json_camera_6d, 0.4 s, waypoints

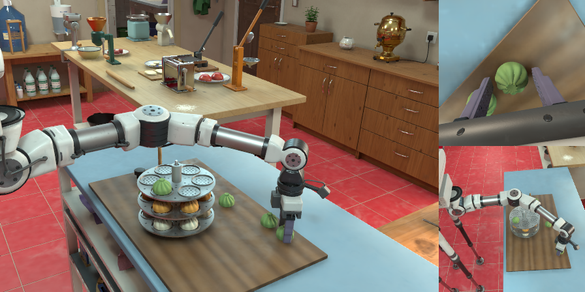R 174 225 1184, -5 92 40, 2 40 -92, 60. Base. Camera 706, 4 -92 -40
{"arm": {"position": [0.174, 0.225, 1.184], "rotation": [0.999, 0.034, 0.034, 0.018, 0.401, -0.916], "gripper": 0.060}, "base": [0.000, 0.000, 0.000]}

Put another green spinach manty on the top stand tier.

{"arm": {"position": [0.174, 0.226, 1.184], "rotation": [0.999, 0.036, 0.031, 0.014, 0.401, -0.916], "gripper": 0.044}, "base": [0.000, 0.000, 0.000]}
